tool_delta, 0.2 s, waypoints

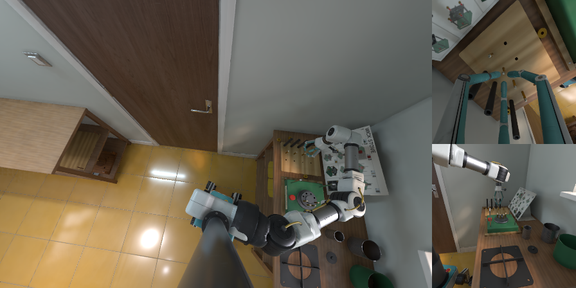R 640 1039 352, -1 100 -1, -97 -1 -25, 19, tips 0 -16 199, 14 8 200, -14 8 200. Base. Camera 1136, -1 93 37, 100 1 0

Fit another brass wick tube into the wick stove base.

R500499503500500500499i500500500m500500500 B500500500
